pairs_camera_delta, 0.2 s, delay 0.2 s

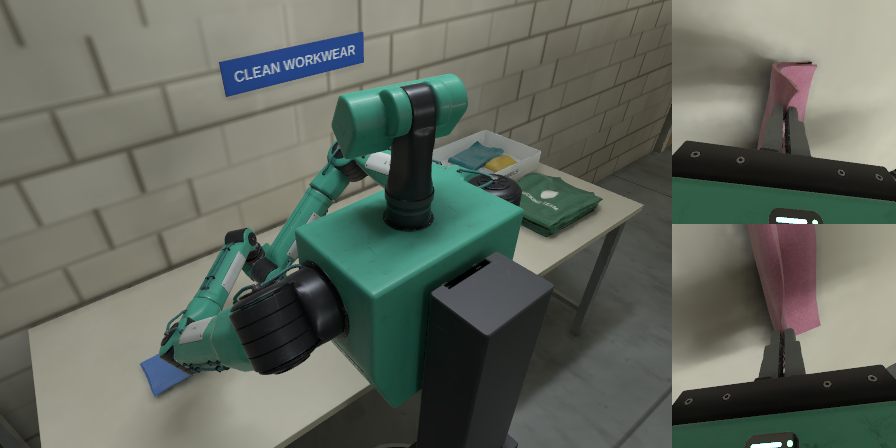R -97 257 1277, 37 60 71, 73 -66 18, 3. L -195 173 1405, 39 59 71, 72 -67 17, 4. Base. Camera 1025, -5 -81 -58

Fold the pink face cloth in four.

R: position x=-24 y=+38 z=+2 rotation rx=+3.5 ry=+2.8 rz=-4.0 grip=+1 | L: position x=-25 y=+37 z=+3 rotation rx=+3.6 ry=+2.5 rz=-3.9 grip=+1 | base forward=+0 left=+0 turn_left=+0.0
